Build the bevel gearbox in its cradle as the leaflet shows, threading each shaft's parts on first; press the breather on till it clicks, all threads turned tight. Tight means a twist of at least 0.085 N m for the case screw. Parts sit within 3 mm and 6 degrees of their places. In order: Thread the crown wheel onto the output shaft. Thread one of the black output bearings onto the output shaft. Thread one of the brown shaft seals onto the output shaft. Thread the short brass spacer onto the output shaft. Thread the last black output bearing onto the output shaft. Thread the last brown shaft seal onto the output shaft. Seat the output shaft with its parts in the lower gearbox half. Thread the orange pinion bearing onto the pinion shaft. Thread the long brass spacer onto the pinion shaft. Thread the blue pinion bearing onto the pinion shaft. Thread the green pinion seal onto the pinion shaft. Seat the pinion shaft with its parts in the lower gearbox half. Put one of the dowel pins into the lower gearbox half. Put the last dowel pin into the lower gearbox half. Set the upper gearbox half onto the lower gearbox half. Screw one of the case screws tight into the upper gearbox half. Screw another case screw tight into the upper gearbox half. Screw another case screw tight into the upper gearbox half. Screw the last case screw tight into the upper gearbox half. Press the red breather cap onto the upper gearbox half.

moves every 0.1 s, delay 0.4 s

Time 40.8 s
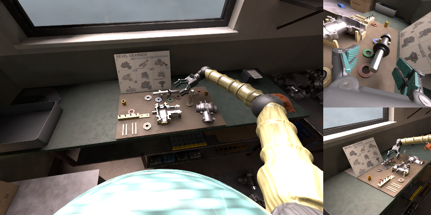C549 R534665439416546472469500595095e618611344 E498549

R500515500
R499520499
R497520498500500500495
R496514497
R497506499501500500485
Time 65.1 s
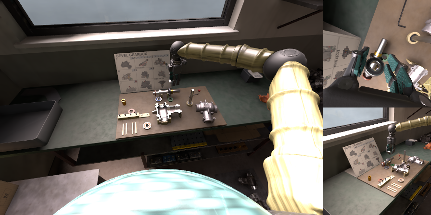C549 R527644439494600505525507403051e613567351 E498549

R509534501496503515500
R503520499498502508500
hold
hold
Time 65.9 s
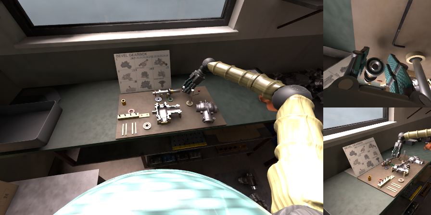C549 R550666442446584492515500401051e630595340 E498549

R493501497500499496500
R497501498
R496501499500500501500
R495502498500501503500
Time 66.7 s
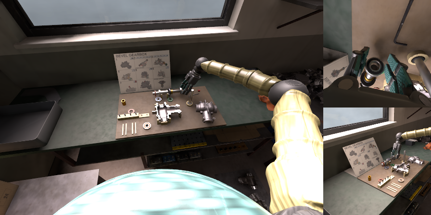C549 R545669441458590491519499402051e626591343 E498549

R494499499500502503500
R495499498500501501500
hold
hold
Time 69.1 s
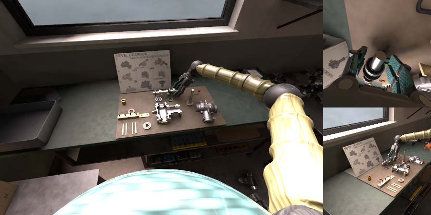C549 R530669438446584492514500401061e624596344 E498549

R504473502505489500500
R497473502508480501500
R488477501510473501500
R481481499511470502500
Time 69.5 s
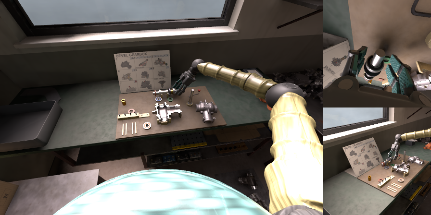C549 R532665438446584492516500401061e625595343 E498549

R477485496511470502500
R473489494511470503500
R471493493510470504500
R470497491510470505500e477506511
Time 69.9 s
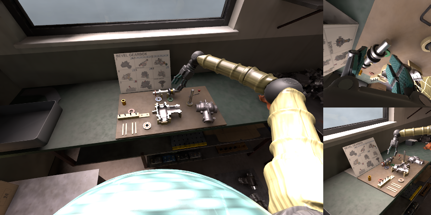C549 R529654439449585485547513413061e622590345 E498549

R470498490510470506500e478509509
R469497490509470506500
R469497489509470507497
R468498488508470508500
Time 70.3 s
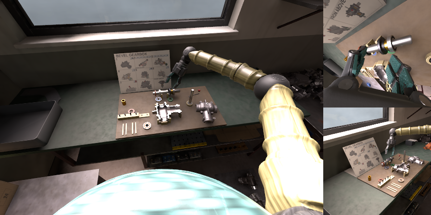C549 R518650436453585476580529447061e613590351 E498549

R470499487508470509500
R470499487508471509500
R471498486507471510500
R470497485506471511500
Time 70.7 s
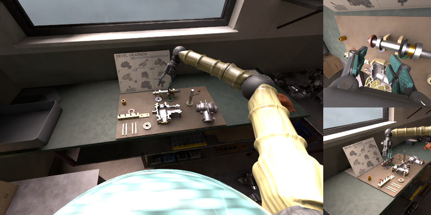C549 R504649432458585468590542492058e603593355 E498549

R471497485506471511500
R471498484506471512500
R472499484506471513500
R473500484505472514500e476512503
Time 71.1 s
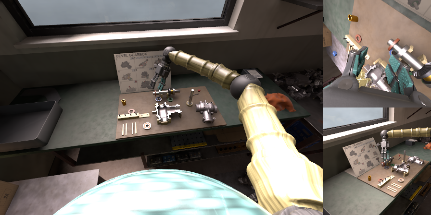C549 R491648426462583459576553537058e592595358 E498549

R473501483505472515497
R474503482505472515500
R476503483504472515500
R477505483503473516500
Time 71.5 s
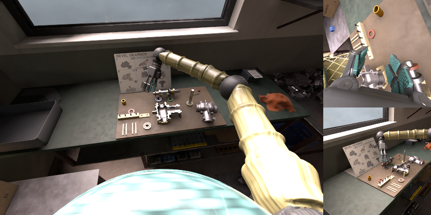C549 R477648418468580450536560572058e579599361 E498549

R478507484503473517500
R480508484503473518500
R481510484503474518500
R483512485502475519500
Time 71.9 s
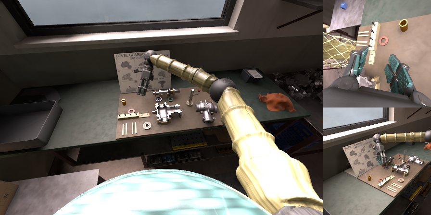C549 R467649412472577443493558581055e571602361 E498549

R483512486501475520500
R485513487501475520500e479506499
R485514487501475520500e480503498
R486514488501476521500e480502499
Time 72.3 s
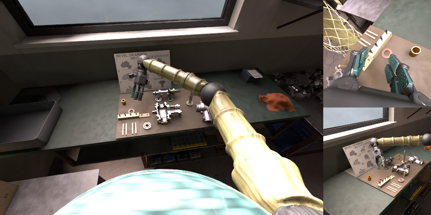C549 R458654404477572435442544569055e560609360 E498549

R487515489501477521500e481502498
R490511492501482517500e484504498
R493508494500487512500e488506496
R496504496500493507500e493504498
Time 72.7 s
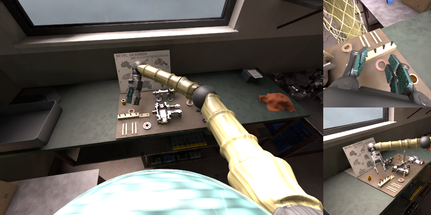C549 R452659399481567428413523544055e553612360 E498549

hold
hold
hold
hold
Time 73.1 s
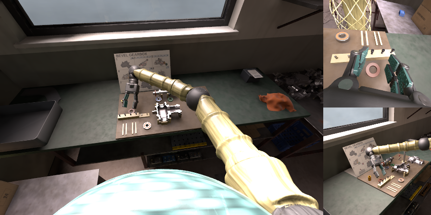C549 R448664396485563424402501520055e545614359 E498549

R500504500500497500500
R501509500500494500500e488494501
R501516500501494499500e487492501
R501519501501496499500e488498499
R501516501500498500500
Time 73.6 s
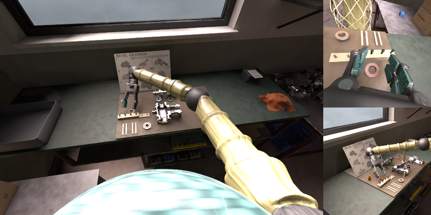C549 R448664396484563424402500520055e545614359 E498549

R500511500
hold
hold
R500500499501500500480
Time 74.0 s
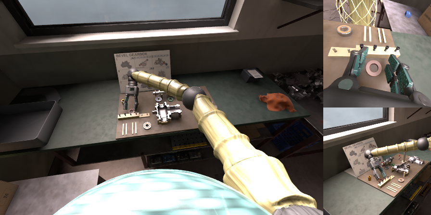C549 R448670396491563423401500513055e540612359 E498549

R499500500
hold
R500500500
hold
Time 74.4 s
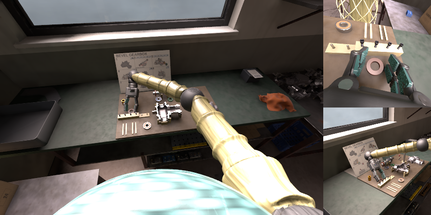C549 R448673396491563423401500512055e538613358 E498549

hold
R501492500
R501484501500502498500
R506478504501508492500
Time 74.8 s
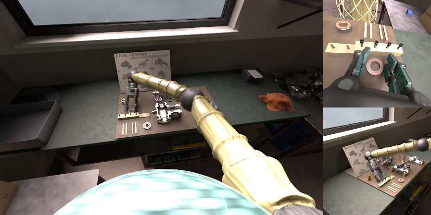C549 R448673396491564423401500512046e538613358 E498549

R511476506501515487500
R516477510501521482500
R517479512501524479500
R518480513500526479500
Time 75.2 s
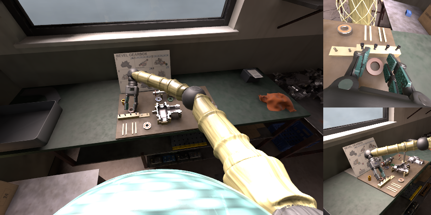C549 R449668396491564424401503515046e540612359 E498549

R519480514500527480500
R522481515500528480500
R523482516499528481500
R523483517498528482500
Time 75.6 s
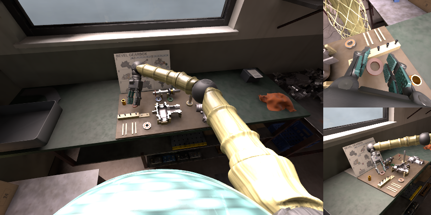C549 R456659401486569429416529546046e551604362 E498549

R525486517498528482500
R527489518497529482500
R529491519496529483500
R531493519496529484500
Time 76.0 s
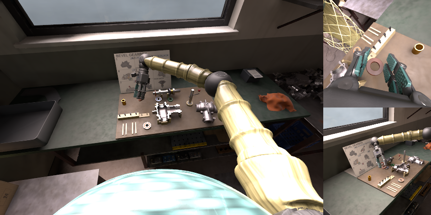C549 R465650408478574437454550574046e564595363 E498549

R532496520496530485500
R533498520495530486500
R534500519494530486500
R535502518494531487500
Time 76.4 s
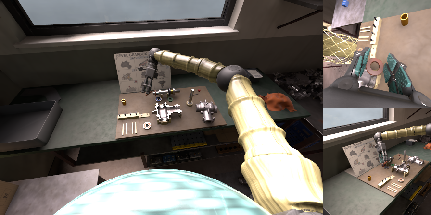C549 R478646416472578444505559580046e576587363 E498549

R536502518494531488500
R537502517493531488500
R537502517492531489500
R537502516491531490500
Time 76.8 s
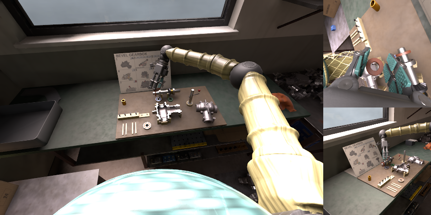C549 R493645424464581452552559561046e588582361 E498549

R538502515491531491500
R538502514490531492500
R537501514490531493500
R537502513489531493500
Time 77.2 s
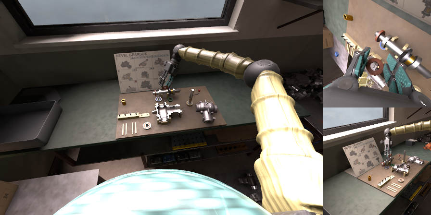C549 R509646432458582462582552521046e599578357 E498549

R537503511488531494500
R536507510488531495500
R534511509487531496500
R531517506486530497500
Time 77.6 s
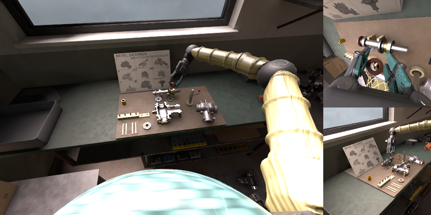C549 R526647438451582471586542472046e610575353 E498549

R526523504486530497500
R519529500486530498500
R512530498486529499500
R507526497488524499500
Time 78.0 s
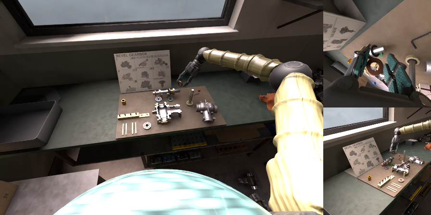C549 R542651443444581480564526428046e619574348 E498549

R503518497492517500500
R500510497496509500500
hold
hold
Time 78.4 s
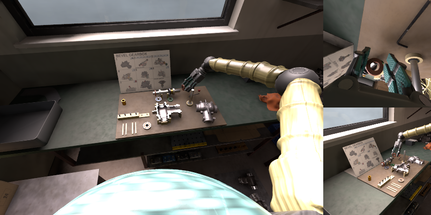C549 R549664443439578488526506404046e625578344 E498549

R500499500
R499500499
R493502497
R486504495
R487504495499500500500
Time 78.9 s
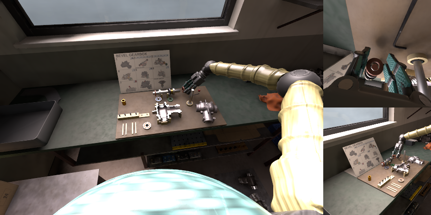C549 R550668442438578491515500401046e628580343 E498549

R493501497
R496499499
R495499499
R493500499
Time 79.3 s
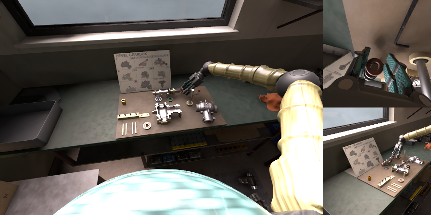C549 R546669441438578491515500401046e627580343 E498549

R493499499
R494499499
R496499499
hold
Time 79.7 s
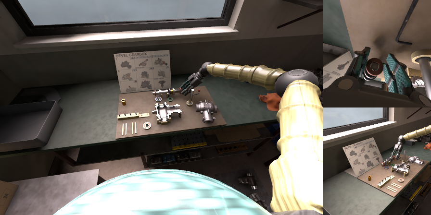C549 R544669440438578490515500401046e626580344 E498549

hold
hold
R492500499
R486500498
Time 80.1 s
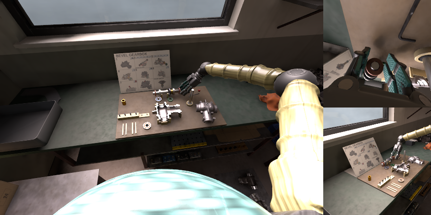C549 R542669440438578490515500401046e625580344 E498549

R484499497
R487499497
R492500498
R496499499
hold
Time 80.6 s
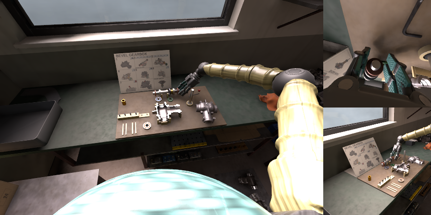C549 R538669439438578490515499401046e624580345 E498549

R499500500500500500511
R498500500
hold
R500499499
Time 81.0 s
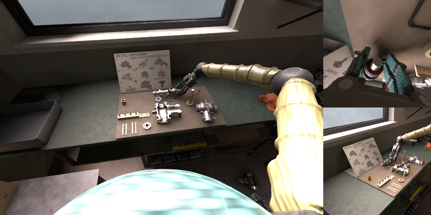C549 R535669439438578491515500401046e623579346 E498549

R501499499
hold
R500500500
hold
